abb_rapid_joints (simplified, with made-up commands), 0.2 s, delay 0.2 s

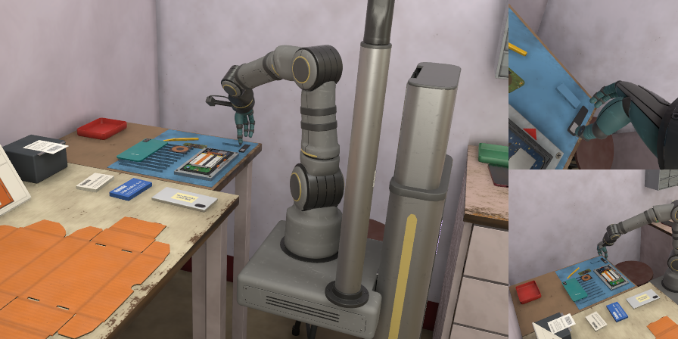R joints 51 -1 19 115 -39 50 75, 352 -280 38, -2 0 -100, 7 -100 0, 50, tips 13 8 105, 17 71 105, 3 71 105. Torso joints 340. Base. Camera -214 1134 581, 32 -86 -39, -93 -36 3
MoveAbsJ [51.2,-1.2,18.5,115.1,-39.4,50.0,74.9], v10, fine, tool0;
g_MoveTo 49.8;
Set_thumb [12.7,8.4,104.7];
Set_index [17.4,70.8,105.4];
Set_middle [3.2,70.8,105.3];
Set_torso [339.9];
Set_base [0.0,0.0,0.0];

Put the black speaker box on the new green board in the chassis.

MoveAbsJ [51.1,-0.7,18.5,115.1,-40.0,50.3,76.3], v10, fine, tool0;
g_MoveTo 50.3;
Set_thumb [12.8,8.0,104.7];
Set_index [17.3,70.6,105.4];
Set_middle [3.2,70.6,105.3];
Set_base [0.1,-0.2,0.0];
